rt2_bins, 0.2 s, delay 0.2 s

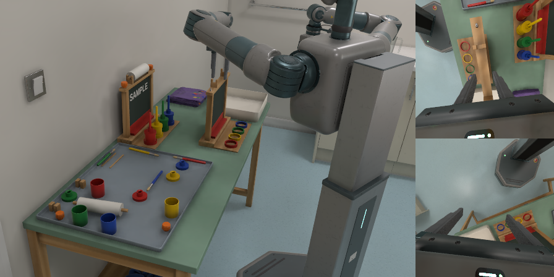R 423 -385 1109, 1 0 -100, 0 100 0, 128. L 677 -61 1060, 0 0 -100, 84 54 0, 48. Base. Camera -665 1206 1671, 66 -60 -46, -65 -76 6

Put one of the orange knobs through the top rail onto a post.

0 128 128 128 128 128 128 0 121 163 128 128 128 126 159 128 128 128
